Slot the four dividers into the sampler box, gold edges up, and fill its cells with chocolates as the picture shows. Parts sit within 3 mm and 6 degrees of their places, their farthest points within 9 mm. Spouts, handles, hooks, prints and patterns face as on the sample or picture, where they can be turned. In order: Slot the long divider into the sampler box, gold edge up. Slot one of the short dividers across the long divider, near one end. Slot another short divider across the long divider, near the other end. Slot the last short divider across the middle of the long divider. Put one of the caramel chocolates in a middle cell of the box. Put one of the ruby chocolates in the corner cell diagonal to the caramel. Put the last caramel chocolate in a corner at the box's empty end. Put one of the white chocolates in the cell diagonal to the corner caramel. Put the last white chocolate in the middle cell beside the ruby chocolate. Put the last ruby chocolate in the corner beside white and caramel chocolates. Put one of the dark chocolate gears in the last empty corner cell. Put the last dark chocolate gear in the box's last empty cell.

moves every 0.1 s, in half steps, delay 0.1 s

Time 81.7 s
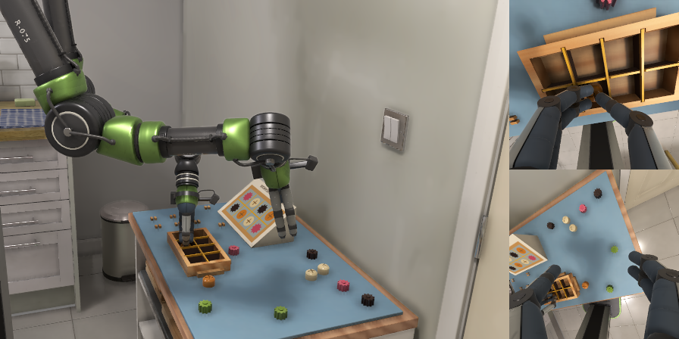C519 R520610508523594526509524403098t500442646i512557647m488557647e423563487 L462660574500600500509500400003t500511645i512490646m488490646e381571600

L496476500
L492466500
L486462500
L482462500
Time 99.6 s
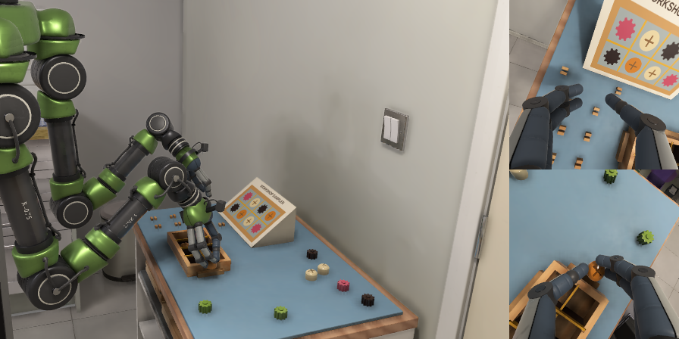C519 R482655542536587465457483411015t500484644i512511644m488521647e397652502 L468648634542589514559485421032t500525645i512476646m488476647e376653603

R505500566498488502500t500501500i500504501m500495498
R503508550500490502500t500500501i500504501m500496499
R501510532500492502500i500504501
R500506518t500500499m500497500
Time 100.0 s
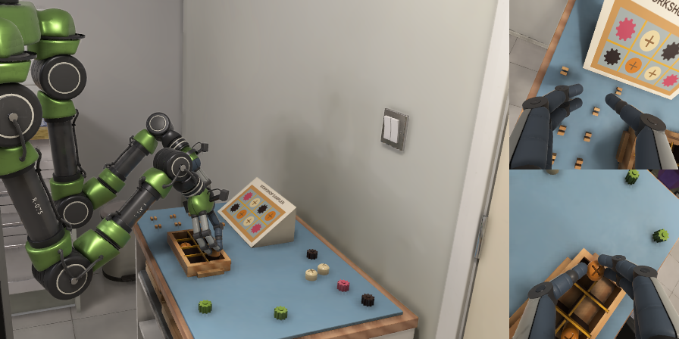C519 R483654554537587467463481409018t500482645i512515645m488520646e402650508 L468648634542589514559485421032t500525645i512476646m488476647e376653603

Rt500501499i500502501
R498500502i500502501m500498500
Rt500502500i500501500m500497499
Rt500503499i500499499m500496498
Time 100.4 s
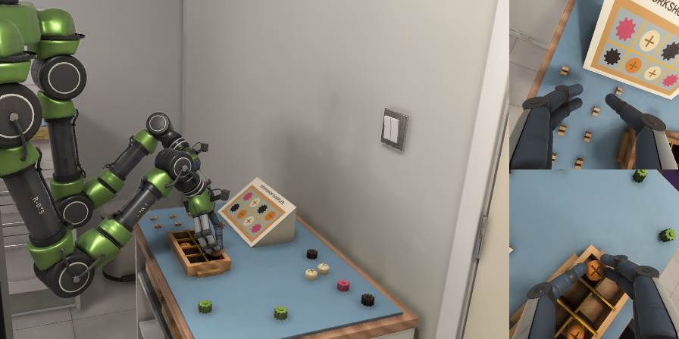C519 R483655557537587467465480408021t500481645i512517646m488520647e403650509 L468648634542589514559485421032t500525645i512476646m488476647e376653603

hold
R500504498500500498500i500499500m500496499
R500510498500502498500t500504499i500498500m500495499
R500514498t500506499i500497500m500493499
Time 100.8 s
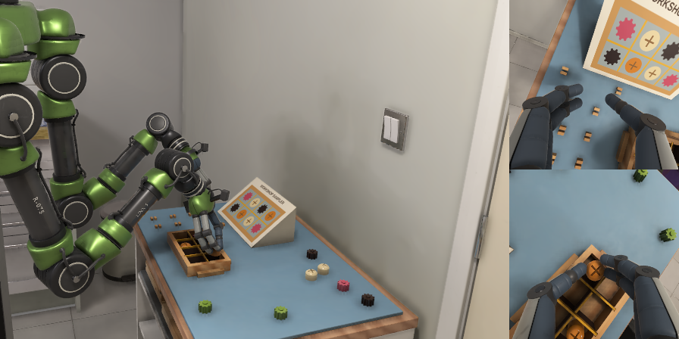C519 R483655557538587467465481408020t500481645i512517645m488520646e402650509 L468648634542589514559485421032t500525645i512476646m488476647e376653603

R498512500500502498500m500493498
R498508500t500504499i500499500m500494498
Rt500502499m500496499
R498502498t500501500m500499500
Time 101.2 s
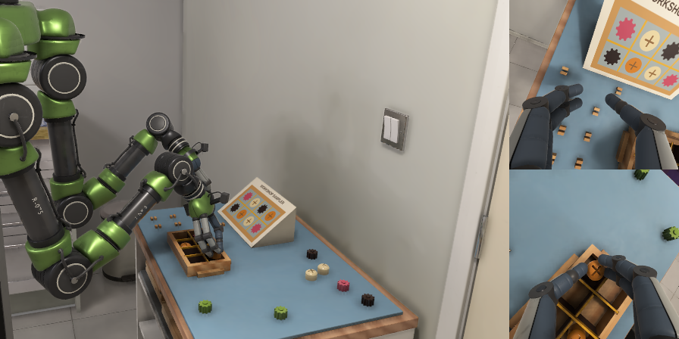C519 R483657557538586467464481409017t500482645i512514645m488520647e401650508 L468648634542589514559485421032t500525645i512476646m488476647e376653603

Rt500499500i500501500m500501500
Rt500498500i500503500m500502500
Rt500496500i500505500m500503500
Rt500496500i500505500m500504500
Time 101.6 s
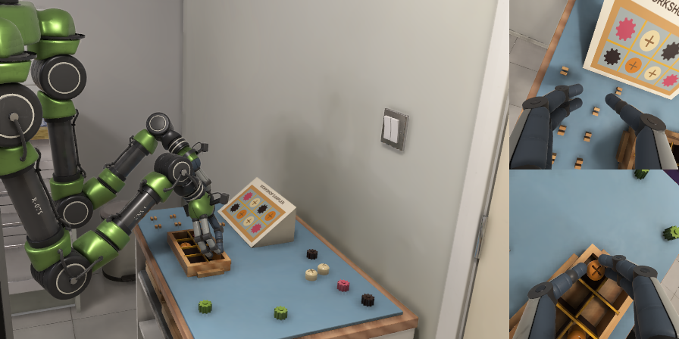C519 R483658557538586467464481409020t500481645i512515645m488522647e401650508 L468648634542589514559485421032t500525645i512476646m488476647e376653603

Rt500496500i500505501m500502500
Rt500497500i500504501
Rt500497500
Rt500497500
hold
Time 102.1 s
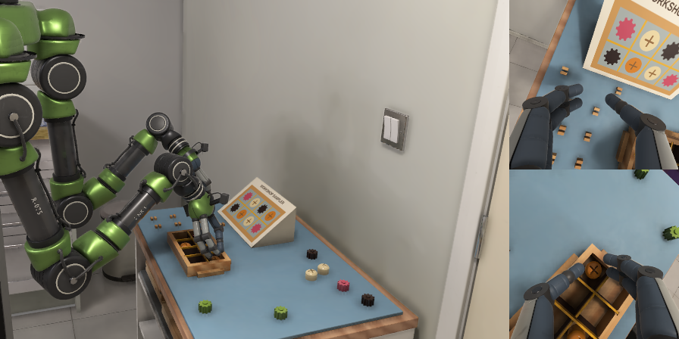C519 R483658557538586467464481409030t500477645i512522646m488525647e401650508 L468648634542589514559485421032t500525645i512476646m488476647e376653603

Rt500497501
Rt500497501
hold
Rt500497501
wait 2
R500488498502498504500t500503500i500496500m500493499
R500476498504494508500t500504500
R500468498508488516500t500505500i500496500
R498468498512482524500t500504500i500496500m500495500
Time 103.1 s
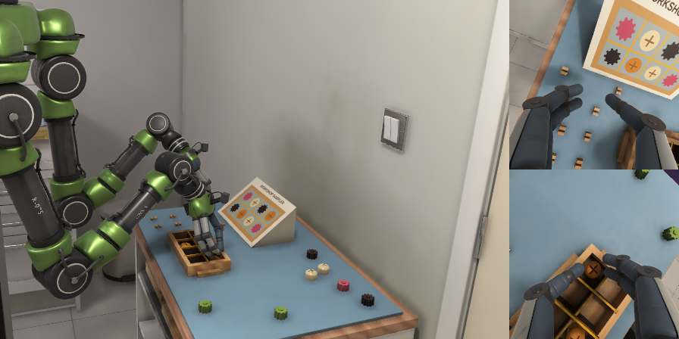C519 R483657557537587468465481408025t500478645i512519646m488520647e402650508 L468648634542589514559485421032t500525645i512476646m488476647e376653603

R498472496513476530500t500504500i500496500m500495500
R498478494515474534500t500504500i500496500m500495500
R498484494517472534500t500504500i500496500m500495500
R498490494519470534500t500504500i500496500m500495500
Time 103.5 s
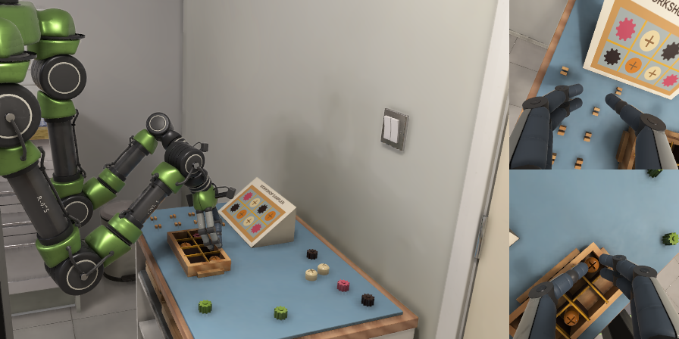C519 R483652557527594477479483404015t500483645i512515646m488515647e408648510 L468648634542589514559485421032t500525645i512476646m488476647e376653603

R498496496519470530500t500504500i500496500
R498500496519472528500t500502499i500499499m500498499
R498504496518476524500t500507497i500495498m500495498
R498506496516480522500t500502500i500499500m500498500
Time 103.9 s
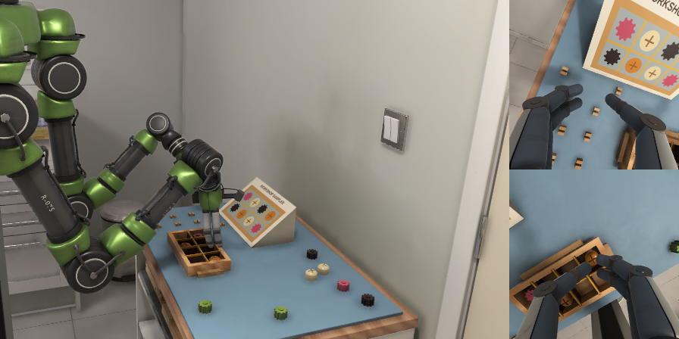C519 R482652557512599490497491400006t500487645i512511646m488510646e415646509 L468648634542589514559485421032t500525645i512476646m488476647e376653603

R498506496514484516500t500505498i500496499m500496499
R498506498510488512500t500508496i500493497m500493497
R498504498t500497502i500502501m500502501
R498502498504496504500t500498502i500501501m500501501
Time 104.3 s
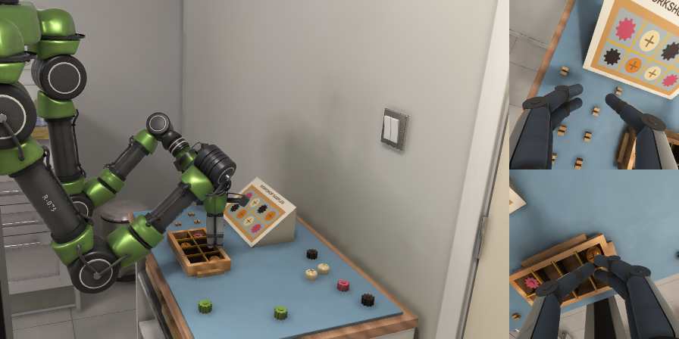C519 R482653556502600499508499400000t500494642i512507644m488505645e418645508 L468648634542589514559485421032t500525645i512476646m488476647e376653603

Rt500502500i500499500m500498500
Rt500497501i500502501m500503501
hold
Rt500496502
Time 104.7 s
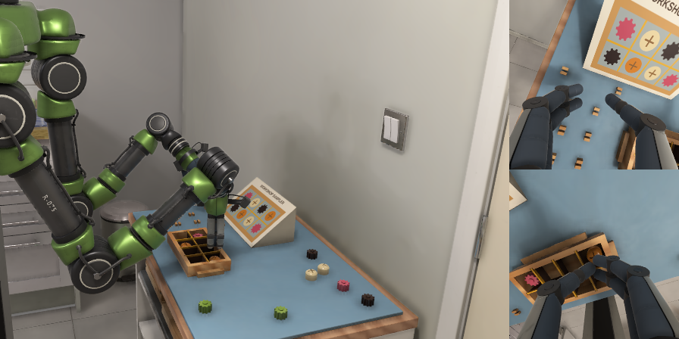C519 R482653556501600500509500400000t500493644i512507645m488506645e418645508 L468648634542589514559485421032t500525645i512476646m488476647e376653603

R498504500
R498514500
R498524500498500500500
R498530500
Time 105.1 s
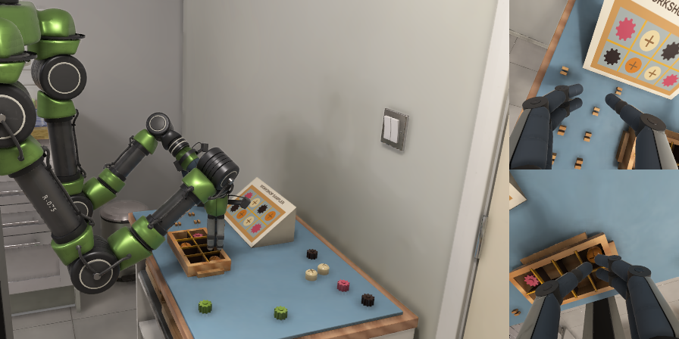C519 R482654556500600500509500400003t500489646i512510646m488509646e418645507 L468648634542589514559485421032t500525645i512476646m488476647e376653603

R500530500
R500526498
R500518498
R498510498
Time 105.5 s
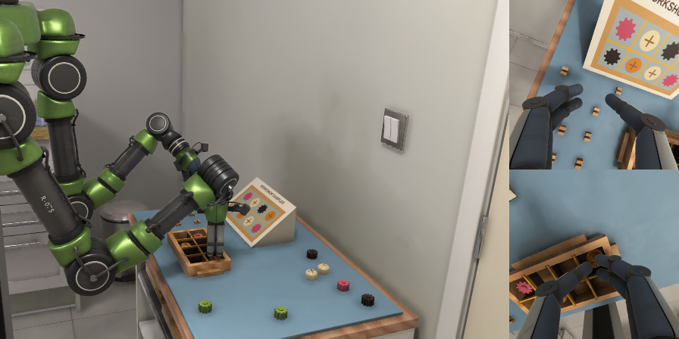C519 R482659557500600499509499400003t500489646i512510646m488509646e416646507 L468648634542589514559485421032t500525645i512476646m488476647e376653603

hold
hold
R498500500
R498500500i500501501
hold
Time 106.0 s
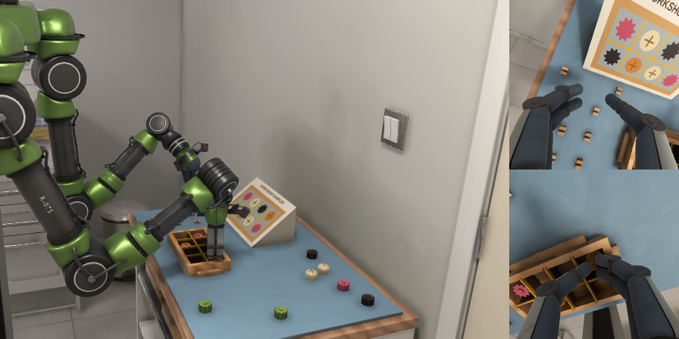C519 R482660556500600499509499400003t500489646i512509646m488509646e416646507 L468648634542589514559485421032t500525645i512476646m488476647e376653603

hold
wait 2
R498496500
R498492500
R498482500
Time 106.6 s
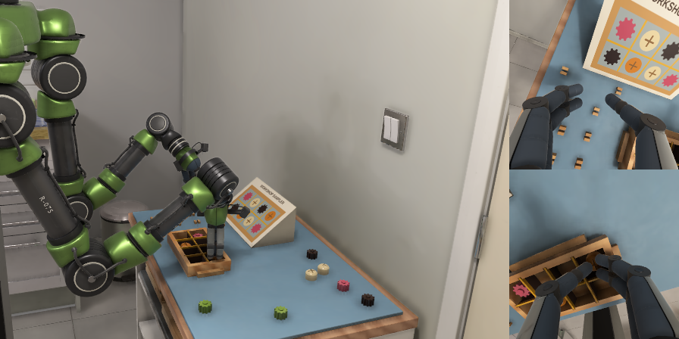C519 R482660557500600499509499400004t500489646i512510647m488509646e416646507 L468648634542589514559485421032t500525645i512476646m488476647e376653603

R496474498
R492466498
R488462498
R484462498
